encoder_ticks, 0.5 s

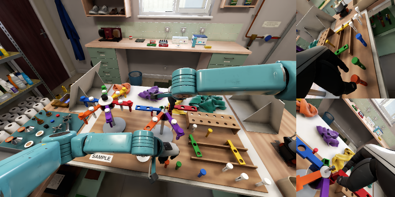R joints 107 20 -104 106 59 -79 91, 506 -47 273, 3 -6 -100, 100 0 3, 2, tips 16 35 123, 16 60 124, 6 44 63. L joints 51 22 -79 118 33 -69 29, 333 -47 109, 0 0 -100, -50 87 0, 17, tips 15 -24 124, 15 -70 126, 6 -43 74. Torso joints 365. Base. Head 8 41. Camera 133 11 630, 75 10 -65, 14 -99 0
3269,2279,863,3257,2721,1150,3081,2,16,35,123,16,60,124,6,44,63,2624,2294,1150,3391,2421,1260,2384,17,15,-24,124,15,-70,126,6,-43,74,365,0,0,2048,2138,2512

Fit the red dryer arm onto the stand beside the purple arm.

3271,2272,862,3252,2729,1138,3079,0,18,52,116,19,42,117,6,44,62,2617,2292,1148,3384,2413,1264,2387,17,15,-25,124,15,-70,126,6,-43,74,365,0,0,2048,2138,2512
